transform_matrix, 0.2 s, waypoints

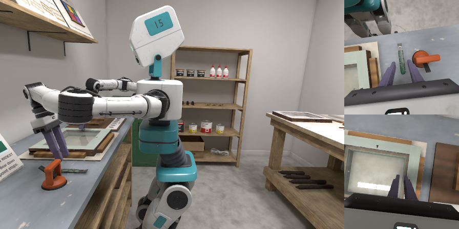R 496 -130 69, 27 1 -96, 3 -100 0, 16. L 403 281 70, -29 -1 -96, -5 100 0, 42. Base. Camera -1 1031 412, -2 -98 -21, -100 1 4
right matrix: 0.961 0.034 0.275 0.496 0.033 -0.999 0.009 -0.130 0.275 0.001 -0.961 0.069; gripper: 0.016
left matrix: -0.955 -0.049 -0.293 0.403 -0.048 0.999 -0.011 0.281 0.294 0.003 -0.956 0.070; gripper: 0.042
base: 0.000 0.000 0.000

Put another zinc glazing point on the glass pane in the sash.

right matrix: 0.966 0.043 0.256 0.485 0.042 -0.999 0.009 -0.169 0.256 0.002 -0.967 0.075
left matrix: -0.955 -0.049 -0.293 0.403 -0.048 0.999 -0.010 0.281 0.293 0.004 -0.956 0.070
